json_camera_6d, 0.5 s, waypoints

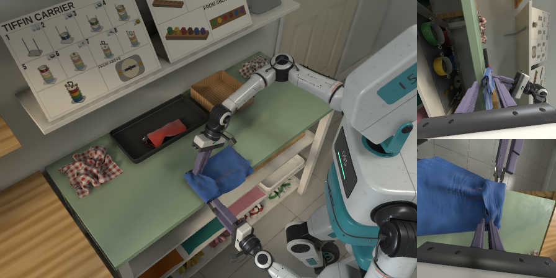R -42 123 1413, -32 81 49, -68 15 -71, 10. L 28 248 1335, -60 -59 53, 0 -67 -74, 47. Base. Camera 1942, 0 -67 -74
{"right": {"position": [-0.042, 0.123, 1.413], "rotation": [0.654, 0.564, -0.504, -0.683, 0.154, -0.714], "gripper": 0.010}, "left": {"position": [0.028, 0.248, 1.335], "rotation": [-0.796, 0.446, -0.408, 0.004, -0.671, -0.742], "gripper": 0.047}, "base": [0.000, 0.000, 0.000]}

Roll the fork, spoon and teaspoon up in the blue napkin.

{"right": {"position": [-0.042, 0.123, 1.413], "rotation": [0.654, 0.563, -0.505, -0.683, 0.153, -0.714], "gripper": 0.006}, "left": {"position": [0.010, 0.231, 1.351], "rotation": [-0.796, 0.444, -0.410, 0.005, -0.674, -0.739], "gripper": 0.047}, "base": [0.000, 0.000, 0.000]}
